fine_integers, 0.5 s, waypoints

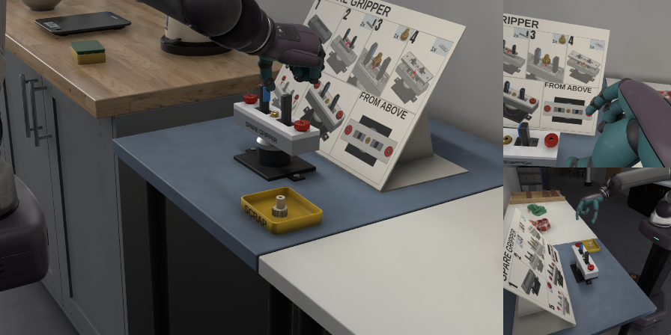R 574 12 206, 34 43 -84, 93 -29 23, 40, tips 15 9 125, 15 84 126, 7 44 74, -10 40 66, -21 39 59. Base. Camera -121 -1021 577, 47 79 -39, 86 -51 1
57377,1210,20583,-22729,-17835,-8332,3987,1479,908,12455,1523,8410,12551,657,4379,7398,-1011,4029,6581,-2116,3948,5947,0,0,0

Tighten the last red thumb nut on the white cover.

done
